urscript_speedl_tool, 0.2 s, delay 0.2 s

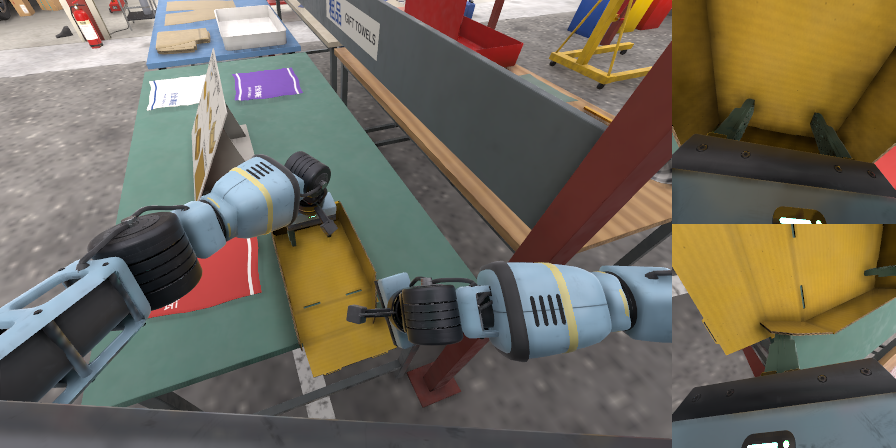R 92 554 277, -16 86 48, -28 -50 82, 0. L -62 580 478, -3 100 8, -95 0 -32, 79. Base. Camera 1395, 0 74 67, 100 0 0

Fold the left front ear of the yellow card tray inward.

speedl(in_tool([0.066, 0.058, 0.037, 0.00, 0.00, 0.00]), a=5) # right
rq_move(255) # right
speedl(in_tool([0.000, 0.000, 0.000, 0.00, 0.00, 0.00]), a=5) # left
rq_move(71) # left
set_base([0.000, 0.000, 0.00])
